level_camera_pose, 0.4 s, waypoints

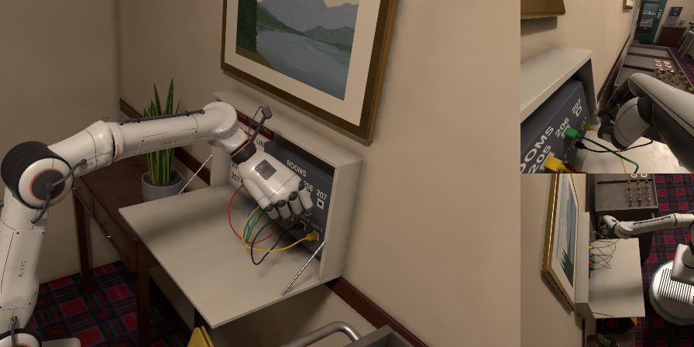R 142 628 1081, 44 84 30, 58 -1 -82, 1, tips 25 49 155, 26 79 157, 9 64 89, -14 61 79, -31 60 72. Base. Camera 821, 3 44 90, 100 -7 0
R536657520544584530558499418001t500500500i500500500m500500500r500500500l500500500 B500500500

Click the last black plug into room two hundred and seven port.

R542659526547584528553499415001t503519491i504482490m500499500l501499501
